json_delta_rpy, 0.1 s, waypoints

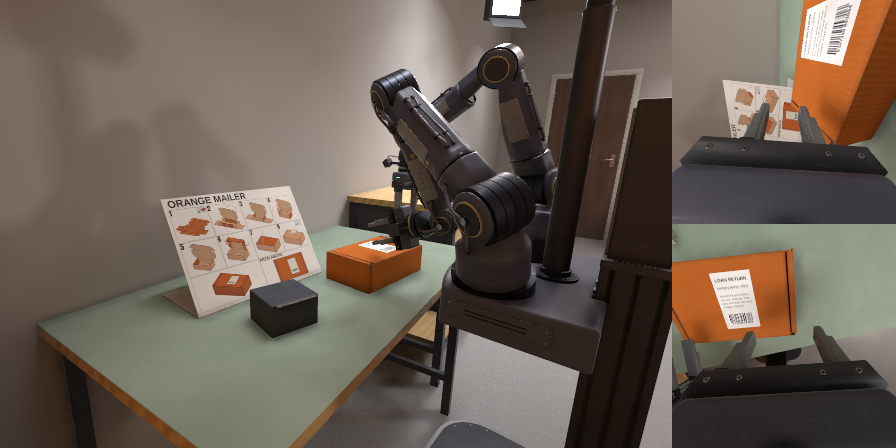R 424 -134 203, 0 -1 -100, -5 -100 1, 80. L 407 63 161, 94 -4 -34, -34 2 -94, 40. Base. Camera -134 883 415, 63 -75 -23, -76 -65 2

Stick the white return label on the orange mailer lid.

{"right": {"position": {"x": -0.3, "y": 0.6, "z": 0.1}, "rotation": {"roll": 0.1, "pitch": 0.2, "yaw": 0.0}}, "left": {"position": {"x": 27.8, "y": 31.1, "z": 38.9}, "rotation": {"roll": 0.0, "pitch": -0.7, "yaw": 0.1}, "grip": 0.55}, "base": {"forward": -0.2, "left": -0.3, "turn_left": 0.0}}
